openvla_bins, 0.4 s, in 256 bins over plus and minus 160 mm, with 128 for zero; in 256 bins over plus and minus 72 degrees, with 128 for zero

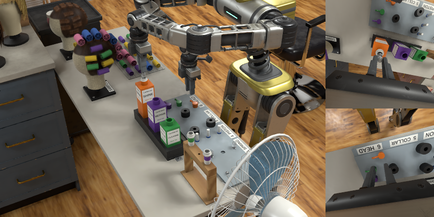R 116 -79 2044, 7 82 57, 43 49 -76, 25. L -79 -159 1893, 7 82 57, 44 49 -76, 15. Base. Camera 1979, -7 -82 -57

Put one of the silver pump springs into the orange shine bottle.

128 128 128 128 128 128 57 128 134 132 128 128 128 25 128 128 128
